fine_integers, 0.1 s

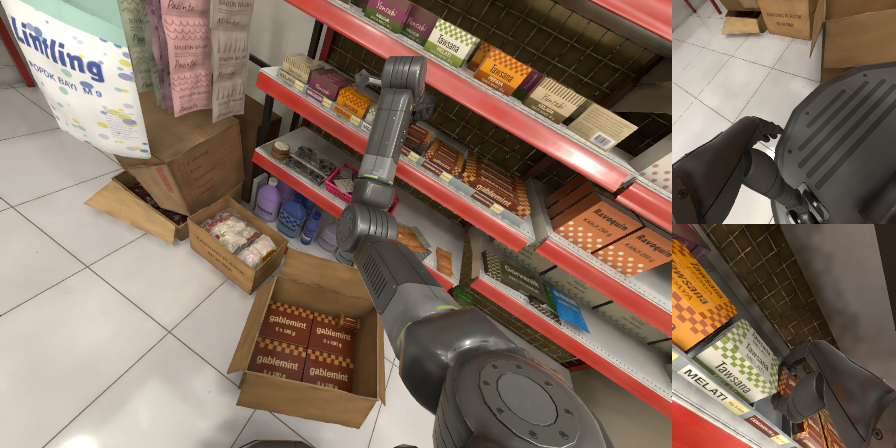R 541 -736 813, -20 -46 -86, 31 -87 39, 33, tips 14 24 124, 23 72 125, 8 72 125, -10 43 56, -22 42 51. L 170 131 304, -35 -13 -93, -91 28 31, 96, tips 15 12 123, 21 -106 124, 4 -106 125, -13 -107 122, -28 -104 102. Base. Head -48 29. Camera 288 -69 1047, 30 -65 -70, -66 -67 34
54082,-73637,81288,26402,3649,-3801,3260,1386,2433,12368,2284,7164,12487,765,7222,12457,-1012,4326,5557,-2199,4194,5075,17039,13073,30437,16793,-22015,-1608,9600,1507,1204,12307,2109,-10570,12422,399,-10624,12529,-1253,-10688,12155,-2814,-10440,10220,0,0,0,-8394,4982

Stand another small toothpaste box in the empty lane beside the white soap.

54005,-74462,80816,26353,3543,-3453,1804,1887,5983,10968,2134,5314,11987,649,5503,11849,-1025,4354,5537,-2159,4193,5075,17050,13077,30425,16788,-22014,-1588,9600,1505,1202,12308,2110,-10567,12423,399,-10620,12530,-1254,-10690,12154,-2814,-10437,10222,0,-2,2,-8391,4984
